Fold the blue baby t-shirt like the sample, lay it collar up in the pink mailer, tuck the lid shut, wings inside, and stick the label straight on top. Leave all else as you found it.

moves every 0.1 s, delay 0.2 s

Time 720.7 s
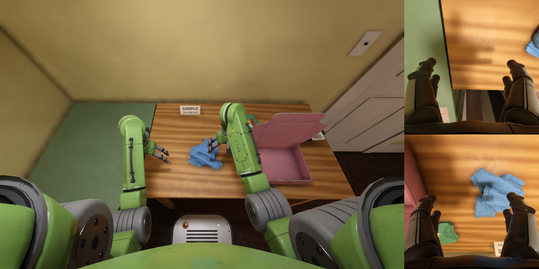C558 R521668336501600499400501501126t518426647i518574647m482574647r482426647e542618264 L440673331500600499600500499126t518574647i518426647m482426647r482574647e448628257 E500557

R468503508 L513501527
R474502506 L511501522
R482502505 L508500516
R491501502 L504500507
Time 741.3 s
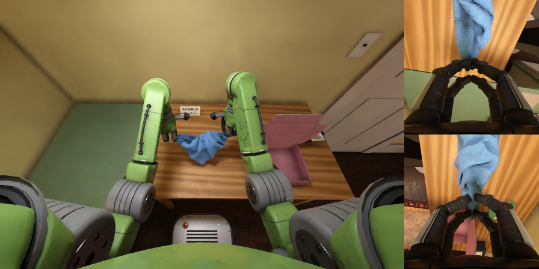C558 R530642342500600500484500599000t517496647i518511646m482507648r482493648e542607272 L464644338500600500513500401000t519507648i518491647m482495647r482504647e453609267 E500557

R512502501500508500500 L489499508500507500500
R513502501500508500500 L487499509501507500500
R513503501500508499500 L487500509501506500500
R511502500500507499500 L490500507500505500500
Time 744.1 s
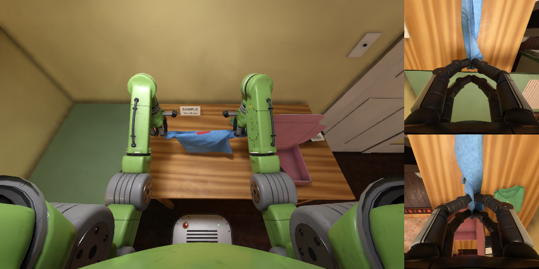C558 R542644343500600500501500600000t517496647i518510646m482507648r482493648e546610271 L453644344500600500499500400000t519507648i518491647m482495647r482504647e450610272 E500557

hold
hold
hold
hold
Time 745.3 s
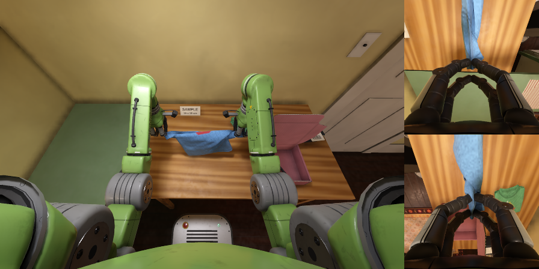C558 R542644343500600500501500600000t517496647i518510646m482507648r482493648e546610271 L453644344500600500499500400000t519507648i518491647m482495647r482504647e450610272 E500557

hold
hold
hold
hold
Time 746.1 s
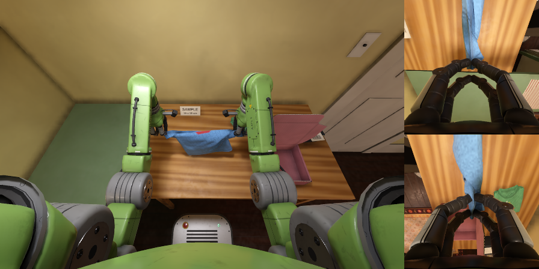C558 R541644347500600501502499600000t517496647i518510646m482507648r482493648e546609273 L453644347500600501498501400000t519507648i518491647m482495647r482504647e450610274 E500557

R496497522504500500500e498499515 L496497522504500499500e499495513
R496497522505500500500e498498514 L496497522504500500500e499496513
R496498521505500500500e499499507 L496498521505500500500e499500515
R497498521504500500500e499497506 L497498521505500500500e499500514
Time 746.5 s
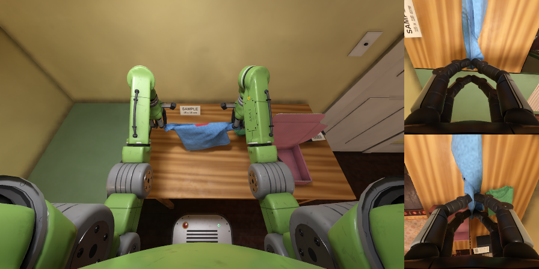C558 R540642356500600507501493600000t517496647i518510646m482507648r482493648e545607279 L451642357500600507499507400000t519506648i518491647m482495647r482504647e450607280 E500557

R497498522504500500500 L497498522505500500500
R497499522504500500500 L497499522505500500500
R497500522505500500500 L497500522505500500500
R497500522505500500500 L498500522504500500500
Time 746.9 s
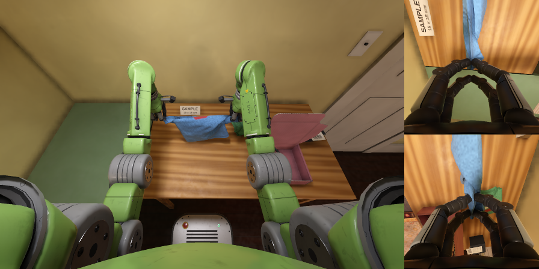C558 R539641365501599511501489599000t518496647i518510646m482507648r482493648e544605286 L450641366500599512499512401000t519506648i518491647m482495647r482504647e449607287 E500557

R498501522504500500500 L498500521504500500500
R498502521504500500500 L498501521504500500500
R498503521505500501500 L498502521504500500500
R498504521505500501500 L498503521505500500500
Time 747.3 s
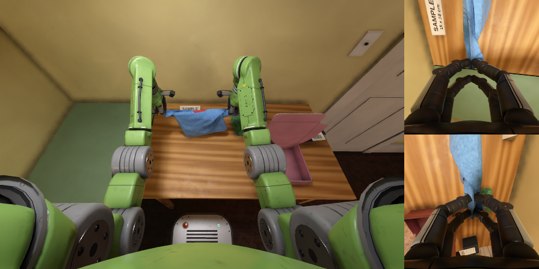C558 R538642377501598517501483598000t518496647i518510646m482507648r482493648e543605292 L449642378500599517499517401000t519506648i518491648m482495647r482504647e449607293 E500557

R499504521504500500500 L498504522505500500500
R499504521504500500500 L499505521504500500500
R499504517504500500500 L499504516503500501500
R500504511 L499503511503500501500
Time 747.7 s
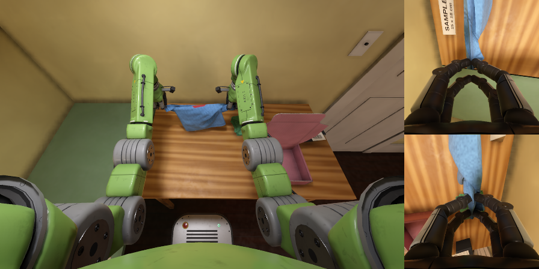C558 R537644387500598522501478597000t518496647i518510646m482507648r482493648e543605298 L448644387500598522499522402000t519506648i518491648m482495647r482504647e449606299 E500557

R500501504 L500501505
hold
R500499498
R500500498501500500500
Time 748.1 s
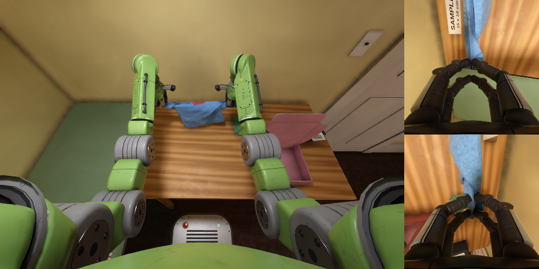C558 R537645389501597523501477597000t518496647i518510646m482507648r482493648e543605299 L448645390500597524499524403000t519506648i518491648m482495647r482504647e449606300 E500557

hold
hold
hold
hold
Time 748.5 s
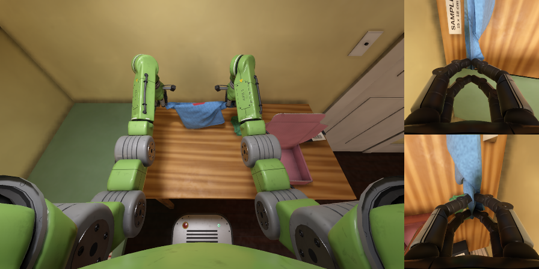C558 R537645389501597524501476597000t518496647i518510646m482507648r482493648e543606299 L448645390500597524499524403000t519506648i518491648m482495647r482504647e449606300 E500557

R501502495 L500503495
R501507492499500500500 L500507491
R501513487 L500512487499500500500
R500517484498500500500 L500516485498500500500
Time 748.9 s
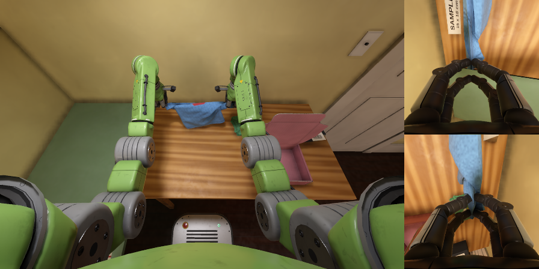C558 R537647387501597524501476597000t518496647i518510646m482507648r482493648e543607298 L448647388500597524499524403000t519506648i518491648m482495647r482504647e449608299 E500557

R500518483 L500518483498500500500
R500517483498500500500 L500517483498500500500
R501516482498500500500e501517490 L500516482498500500500e500504495
R501516481498500500500 L500515481498500500500
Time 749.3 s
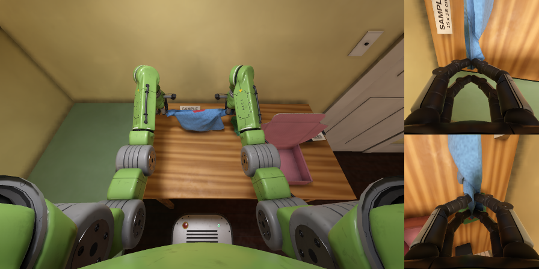C558 R537654381500598521501479598000t518496647i518510646m482507648r482493648e543612293 L448655382500598521499521402000t519506648i518491648m482495647r482504647e449613293 E500557

R500516481497500500500 L500516480498500500500
R500515481 L500515481497500500500
R500515480498501500500 L500515481497500500500
R500515480497501500500 L500515480498500500500
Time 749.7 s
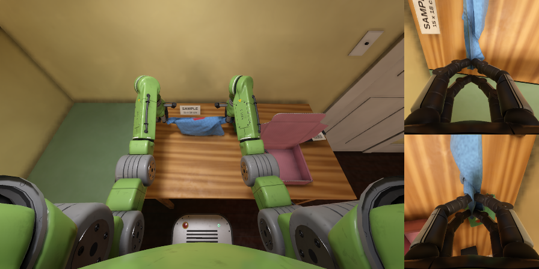C558 R537661373501598518501482598000t518496647i518510646m482507648r482493648e544618287 L448661374500598518499518402000t519506648i518491648m482495647r482504647e449616287 E500557

R500514480497500500500 L500515480498500500500
R501514480498500500500 L500514480497500500500
R501514480498500500500 L500513480497500500500
R500514480497500500500 L500514479497500500500
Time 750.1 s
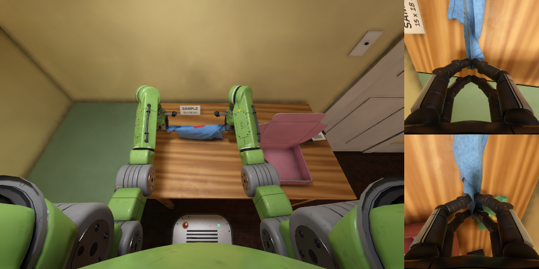C558 R537669364501599514501486599000t518496647i518510646m482507648r482493648e544623280 L448669365500599514499514401000t519506648i518491647m482495647r482504647e449620280 E500557

R500514479497500500500 L500515479
R500514479498500500500 L500514480498500500500
R500514479498500500500 L500514480497500500500
R500514480497500500500 L500514480497500500500
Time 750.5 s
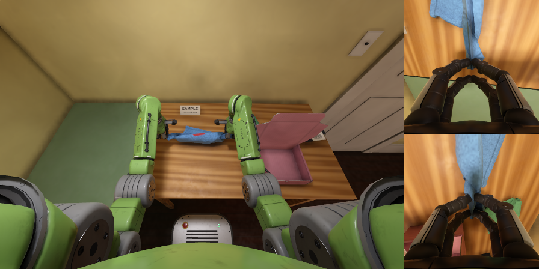C558 R537674356500599511501489599000t518496647i518510646m482507648r482493648e544627273 L448674357500599511499511401000t519506648i518491647m482495647r482504647e449623273 E500557

R500514480497500500500 L500514479497500500500
R501514479497500500500 L500513479
R501513479 L500513479498500500500
R500513479498501500500 L500513479497500500500
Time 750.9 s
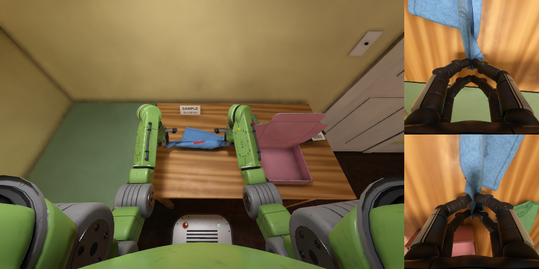C558 R537681347500600507501493600000t518496647i518510646m482507648r482493648e545630267 L448681348500600508499508400000t519506648i518491647m482495647r482504647e449626267 E500557

R500513479497501500500 L500513479497500500500
R500513479497500500500 L500513480498500500500
R500513480497500500500 L500514480498500500500
R500514480 L500514479497500500500
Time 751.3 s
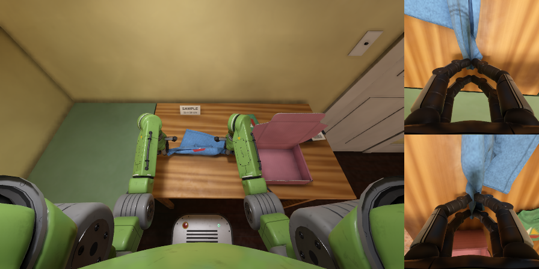C558 R536686339500600504501496600000t518496647i518510646m482507648r482493648e546632260 L448686340500600504499504400000t519506648i518491647m482495647r482504647e449628260 E500557

R500514479498500500500 L500514479497500500500
R501513480498500500500 L500513480498500500500
R501510484 L500510484
R500508488499500500500 L500507488
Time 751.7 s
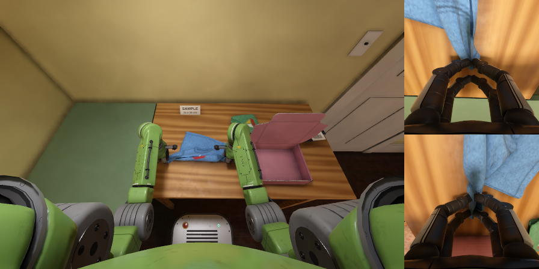C558 R536693330500600501501499600000t518496647i518510646m482507648r482493648e546634253 L448693331500600500499500400000t519506648i518491647m482495647r482504647e449630254 E500557

R500504494 L500504493
R500501497
R500500499
hold
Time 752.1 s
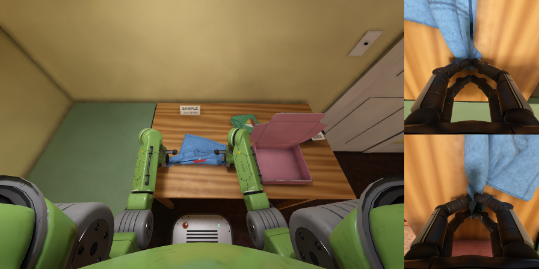C558 R536695327500600500501500600000t518496647i518510646m482507648r482493648e547635251 L448695328500600500499500400000t519506648i518491647m482495647r482504647e449630251 E500557

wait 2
Rt501522485i500467480m500463475r500537475 Lt499475484i500536476m500533477r500468477
Rt501503495i500488493m500487490r500513490 Lt499495494i500513491m500509492r500491492
Rt501483500i500510500m500512498r500488498 Lt499514499i500489499m500485499r500515499
Rt501479500i500517501m500519499r500481499 Lt499519499i500482499m500479500r500521500
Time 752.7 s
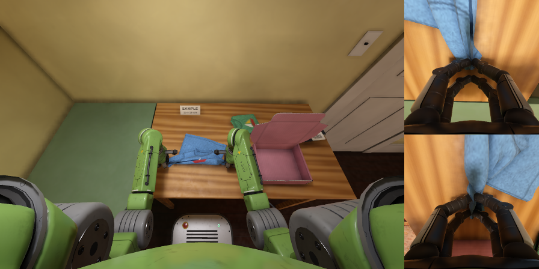C558 R536695327500600500501500600000t518495646i518510646m482508648r482492648e547635251 L448695328500600500499500400000t519507647i518492647m482495647r482505647e449630251 E500557

Rt501478500i500520502m500521500r500479500 Lt500521501i500478501
Rt500489500i500512501m500514500r500486500 Lt500510500i500487501
Rt500498500i500504500m500504500r500496500 Lt500502500i500496500
hold
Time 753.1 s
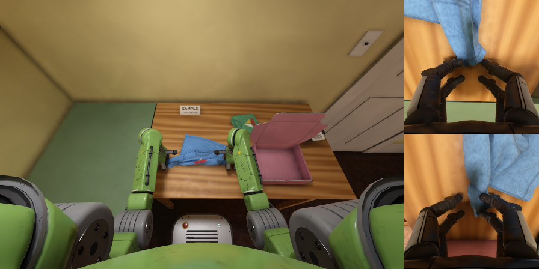C558 R536695327500600500501500600038t519472646i518526646m482526646r482474646e547635251 L448695328500600500499500400039t518528646i518473646m482476647r482524646e449630251 E500557

Li500501500
hold
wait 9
R502491499 L498491500
R504482499 L496482500
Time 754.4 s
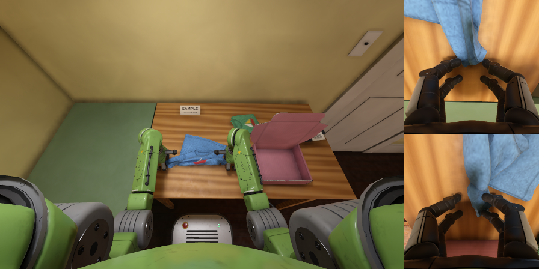C558 R536695327500600500501500600037t519474646i518527646m482526647r482474646e547635251 L448695328500600500499500400037t518526646i518474646m482474647r482526647e449630251 E500557

R505474500 L495475500
R505471501 L495472501500501500500
R503477503500501500500 L498476503500502500500
R500486504500503500500 L502483506500502500500
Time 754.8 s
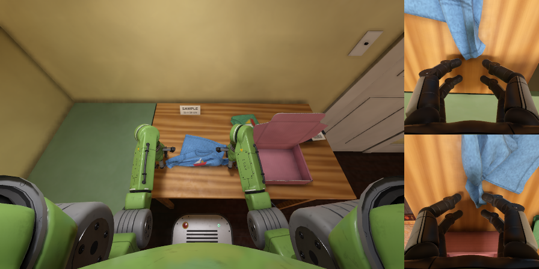C558 R538684328500600500501500600037t519474646i518527646m482526647r482474646e547632252 L445684329500600501498501400037t518526646i518474646m482474647r482526647e449627252 E500557

R498491506500504500500 L508487513500503500500
R497493509500504500500 L514489519499505500500
R496494512500505500500 L518491524500505500500
R495495513500505500500 L521492528500505500500
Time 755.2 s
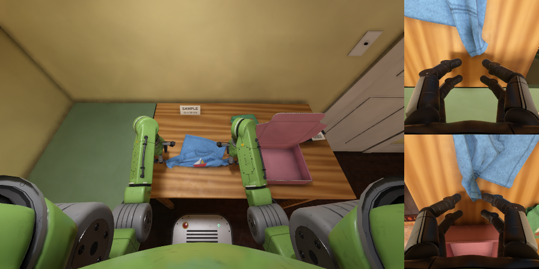C558 R538680331500600500507500600037t519474646i518527646m482526647r482474646e546631255 L450679336500600500492500400037t518526646i518474646m482474647r482526647e449625258 E500557

R494496514500505500500 L523493529500505500500
R493497514500505500500 L524494529501505500500
R493498514500505500500 L522496526501505500500
R493499513500505500500 L521499523501505499500
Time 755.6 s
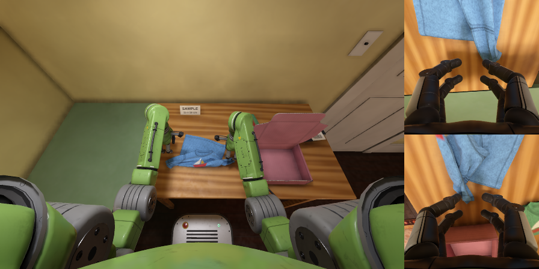C558 R535679337500600500514500599037t519474646i518527646m482526647r482474646e545630262 L459676347500600500486500401037t518526646i518474646m482474647r482526647e452622270 E500557

R493502512501505500500 L520502521501505499500
R493505512501505500500 L519505520501505500500
R493508513500505501500 L519509519500505500500
R492510514500505501500 L520513519500505500500
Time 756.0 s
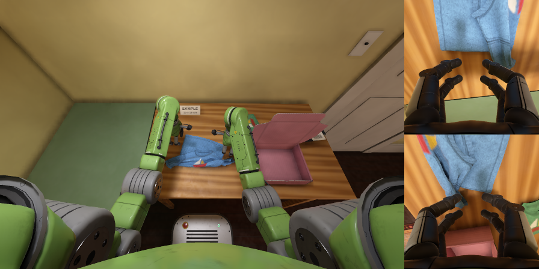C558 R532680343501600500522500598037t519474646i518527646m482526647r482474646e544630268 L467678357500600500478500402037t518526646i518474646m482474647r482526647e455620281 E500557

R491513513501506500500 L520516518501506500500
R491514513501505500500 L519518516501506499500
R493512510501504500500 L515516512501504499500
R495508506501503500500 L511512509502503500500
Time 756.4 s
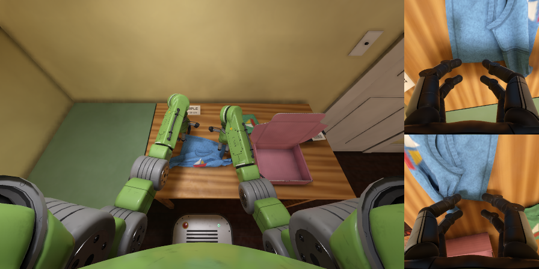C558 R528686349500600499529501596037t519474646i518527646m482526647r482474646e542631273 L476685365500600499470499405037t518526646i518474646m482474647r482526647e459618290 E500557

R497504502 L506506504
hold
L500499498
hold
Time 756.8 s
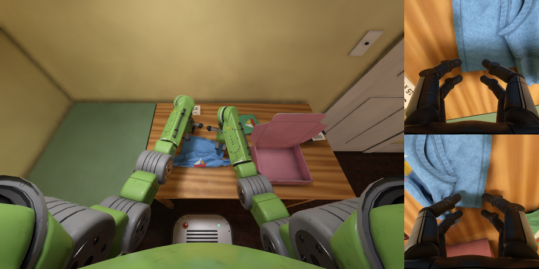C558 R527688351501600500532500595037t519474646i518527646m482526647r482474646e541631275 L479688367499600500468500405037t518526646i518474646m482474647r482526647e461618292 E500557

hold
R500501500 L500502499
R500504499 L500504498
R500507499 L500506498
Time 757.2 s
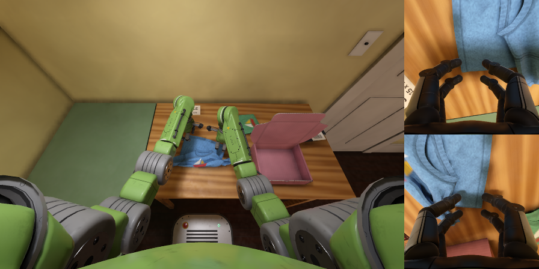C558 R527688351500600500532500595037t519474646i518527646m482526647r482474646e541631275 L479688367500600501468500405037t518526646i518474646m482474647r482526647e461619292 E500557

R500508498 L500508497
R500509498 L500509497
R500509498 L500509498
R500510499 L500509499
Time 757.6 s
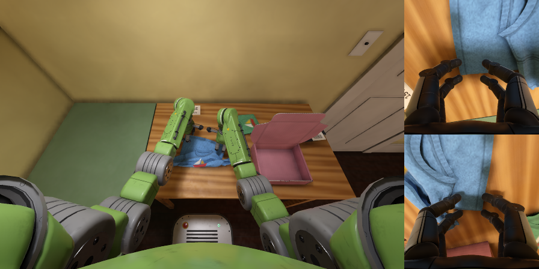C558 R527692351500600500532500595037t519474646i518527646m482526647r482474646e541632275 L479692367500600500468500405037t518526646i518474646m482474647r482526647e461620292 E500557

R500509499 L501509499
R500507499 L500508498
R500505499 L500505499
hold
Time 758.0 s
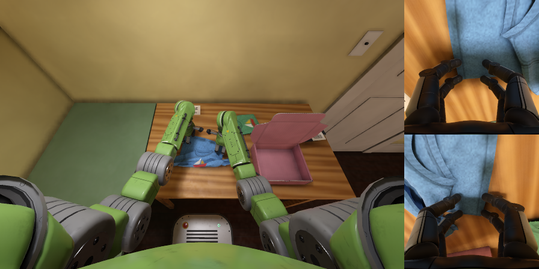C558 R527696351500600500532500595037t519474646i518527646m482526647r482474646e541633275 L480696366500600500468500405037t518526646i518474646m482474647r482526647e461621292 E500557

R500500499
hold
hold
R500501499 L500501499
hold
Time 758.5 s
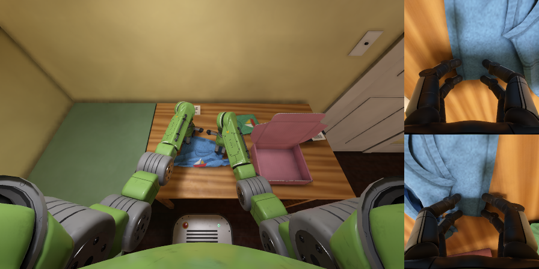C558 R527697351500600500532500595037t519474646i518526646m482526646r482474646e541633275 L480697367500600501468500405037t518526646i518474646m482474647r482526647e461621292 E500557

R500501499 L500501499
hold
Ri500499501
hold
Rt500502500i500498500m500498500r500502500 Lt500498500i500502500m500503500r500498500
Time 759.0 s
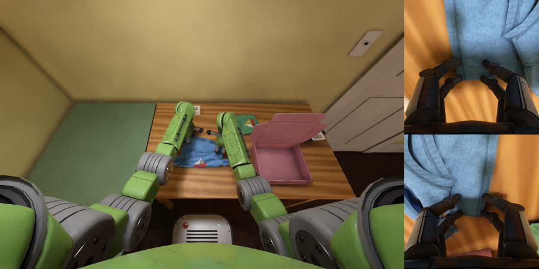C558 R527697351500600500532499595035t519475646i518525647m482525646r482474646e541633275 L480697367500600501468501405035t518526646i518474646m482475646r482525646e461621293 E500557

Rt500504500i500495500m500495500r500504500 Lt500496500i500504500m500505500r500495500
Rt500504500i500495500 Lt500496500
Rt500504500i500495500m500496500r500504500 Lt500496500i500504500m500505500r500495500
Rt500504500i500495500m500496500r500504500 Lt500496500i500504500m500505500r500495500
Rt500504500i500495500m500496500r500504500 Lt500496500i500504500
Rt500504500i500495500m500496500r500504500 Lt500496500i500504500m500505500r500496500
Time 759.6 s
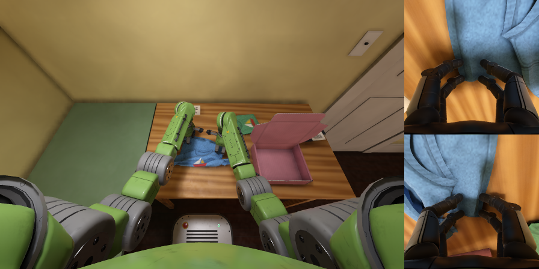C558 R527697351500600500532500595026t519479646i518520646m482521646r482478646e541633275 L480697367500600501468501405027t518521646i518478646m482480646r482520646e461621292 E500557

Rt500504500i500495500m500496500r500504500 Lt500496500i500504500m500504500r500496500
Rt500504500i500495500m500496500r500504500 Lt500496500i500504500m500504500r500496500
Rt500505500i500495500m500496500r500504500 Lt500496500i500504500m500504500r500496500
Rt500504500i500495500m500496500r500504500 Lt500496500i500504500m500504500r500496500
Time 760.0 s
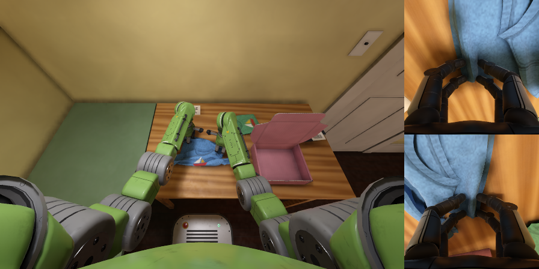C558 R527697351500600500532500595014t519484646i518514646m482516646r482483646e541633275 L480697367500600501468500405017t518516646i518483646m482485646r482515646e461621293 E500557

Rt500505500i500495500m500496500r500504500 Lt500496500i500504500m500504500r500496500
Rt500505500i500495500m500496500r500504500 Lt500496500i500504500m500504500r500496500
Rt500505500i500495500m500496500r500504500 Lt500496500i500504500m500505500r500496500
Rt500505500i500495500m500496500r500504500 Lt500496500i500504500r500496500
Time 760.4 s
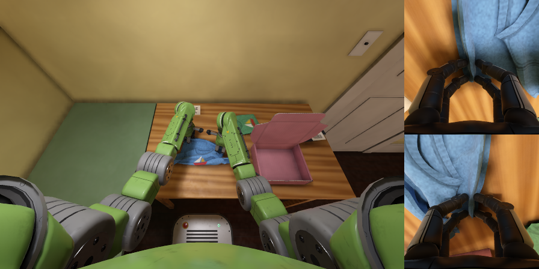C558 R527697351500600500532500595005t519489647i518510647m482512646r482487646e541633275 L480697367500600501468500405009t518512646i518487646m482489646r482512646e461621293 E500557

Rt500505500i500495500m500496500r500504500 Lt500496500i500504500m500505500r500495500
Rt500506499i500494499m500496500r500505500 Lt500495500i500504500m500505500r500495500
Rt500502499i500498499m500495500r500505500 Lt500495500i500505500m500506500r500495500
Rm500495500r500506500 Lt500495500i500506500m500507499r500494499
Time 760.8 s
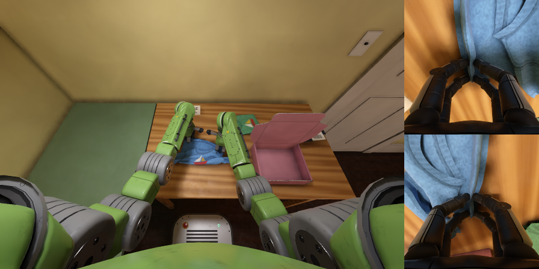C558 R527697351500600500532500595001t519491648i518509648m482509647r482490647e541633275 L480697367500600501468501405003t518508647i518489647m482491648r482509647e461621293 E500557

Rm500494499r500507499 Lt500494499i500507499m500502498r500493499
Rm500495499r500508499 Lt500497499i500503499m500505498r500496499
Rt500512494i500483492m500483491r500517491 Lt500486493i500519491m500521490r500480491
Rt500522488i500469482m500468481r500531480 Lt500476486i500533480m500536479r500467479
Rt500530481i500459471m500458469r500541469 Lt500469480i500543470m500545468r500458469
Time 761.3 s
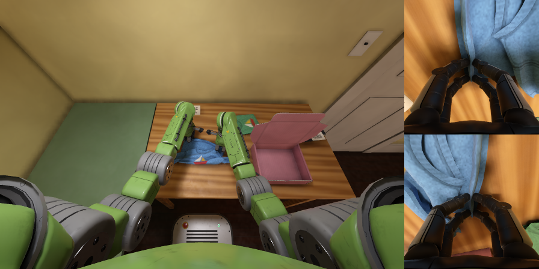C558 R527697351501600500532500595001t519492647i518508647m482508648r482492648e541633276 L480697367500600501468501405000t518507648i518490648m482491648r482508648e461621293 E500557

Ri500460471 Li500542470m500544468
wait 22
R500495498 L499495498
R500487498500499500500 L499487497500499499500
R500477499502499500500 L499477496501498499500
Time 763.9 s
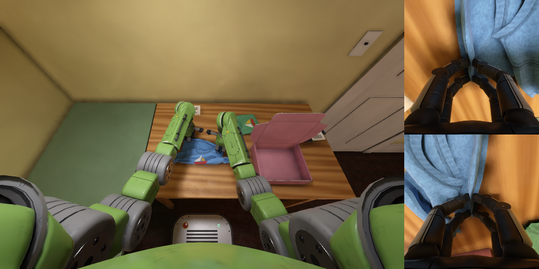C558 R527696351500600500532500595000t518492647i518508647m482508647r482492647e541633275 L480696367500600501468500405000t518506647i518491647m482492648r482507647e461621292 E500557

R499471497502498500500 L498470495502498500500e498501492
R499468496502498499500e500497500 L498468493502498500500e498499491
R499469495502498499500 L498469492502498499500
R498470495504497499500 L498470491504497499500
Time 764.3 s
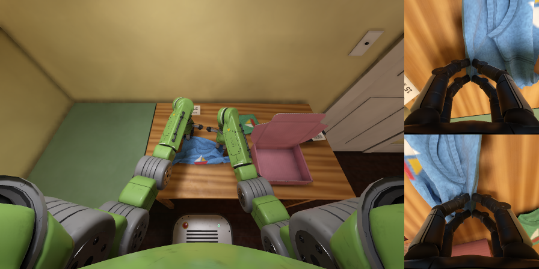C558 R527683350501600504529496596000t518492647i518508647m482508647r482492647e541632273 L479683365501600504471504404000t518506647i518491647m482492648r482507647e460621288 E500557

R498472494506496498500 L497471490506497499500
R498472492507496498500 L497472486506497498500
R498472490507497498500 L496473483507496498500
R497473488507497498500 L496473482507496499500
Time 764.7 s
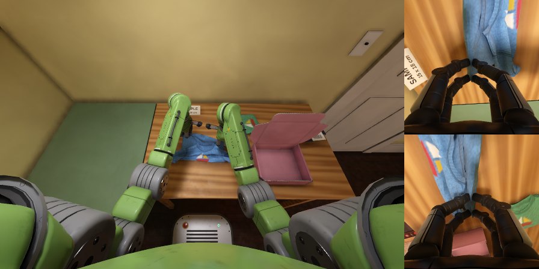C558 R526672348503599512524488596000t519492647i518508647m482508647r482492647e542631268 L478672361503599512475512404000t518506647i518491647m482492648r482507647e458621279 E500557

R497474487506496499500 L496473481507496499500
R497474487506496499500 L496474480506496499500
R497475487507496498500 L495475479506497499500
R497475486507496498500 L496475479507497498500
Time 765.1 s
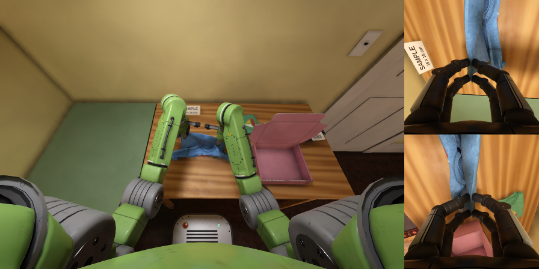C558 R525660344504597522519477596000t519492647i518508647m482508647r482493647e542631262 L476660353504597523481523405000t518506647i518491647m482492648r482507647e455621267 E500557

R497474486507497498500 L496475479507496498500
R498474486507497499500 L496474479507496499500
R498475486507497499500 L497474480506497500500r500459470
R497475487506497499500 L497475481506497500500
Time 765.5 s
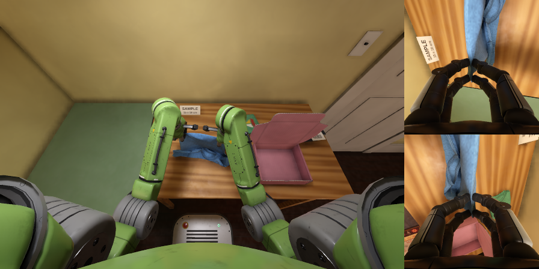C558 R524648338504594535512465593000t519492647i518508647m482508647r482493647e543630255 L474648344505593535487536407000t518506647i518491647m482492648r482507647e452621255 E500557

R497475487506497499500r500540471 L497476481506496499500e495501481
R498475487507497499500 L497475480507496499500
R497475486507496500500 L497475480507497500500
R498475485507497500500 L497475480506497500500
